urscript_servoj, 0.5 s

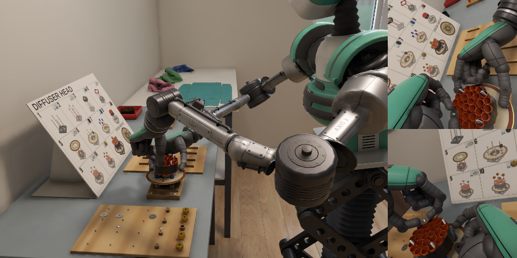R joints 54 34 -70 102 24 -27 102, 526 91 878, 2 86 -50, 100 -2 2, 47, tips 18 4 124, 15 89 125, 6 44 74, -10 40 66, -21 39 59. L joints 62 47 -51 99 74 -67 -11, 550 136 909, -1 0 -100, -63 78 0, 5, tips 17 -32 106, 18 -60 107, 6 -44 66, -10 -42 59, -21 -41 53. Torso joints 233. Base. Camera 375 927 1296, 8 -94 -34, -100 -8 -2
servoj([0.9393, 0.5899, -1.2244, 1.7844, 0.4238, -0.4743, 1.7847]) # right
rq_move(131) # right
set_thumb([0.018, 0.004, 0.124]) # right
set_index([0.015, 0.089, 0.125]) # right
set_middle([0.006, 0.044, 0.074]) # right
set_ring([-0.010, 0.040, 0.066]) # right
set_little([-0.021, 0.039, 0.059]) # right
servoj([1.0847, 0.8136, -0.8959, 1.7198, 1.2983, -1.1732, -0.1836]) # left
rq_move(242) # left
set_thumb([0.017, -0.032, 0.106]) # left
set_index([0.018, -0.060, 0.107]) # left
set_middle([0.006, -0.044, 0.066]) # left
set_ring([-0.010, -0.042, 0.059]) # left
set_little([-0.021, -0.041, 0.053]) # left
set_torso([0.233])
set_base([0.000, 0.000, 0.0000])

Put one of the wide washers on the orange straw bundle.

servoj([0.9423, 0.5893, -1.2309, 1.7782, 0.4324, -0.4768, 1.7821]) # right
rq_move(132) # right
set_thumb([0.016, 0.004, 0.124]) # right
set_index([0.014, 0.089, 0.125]) # right
servoj([1.0860, 0.8121, -0.8959, 1.7169, 1.2990, -1.1741, -0.1849]) # left
rq_move(224) # left
set_thumb([0.018, -0.028, 0.106]) # left
set_index([0.017, -0.066, 0.108]) # left
set_middle([0.006, -0.044, 0.068]) # left
set_ring([-0.010, -0.041, 0.060]) # left
set_little([-0.022, -0.041, 0.053]) # left
set_base([0.000, 0.000, 0.0001])
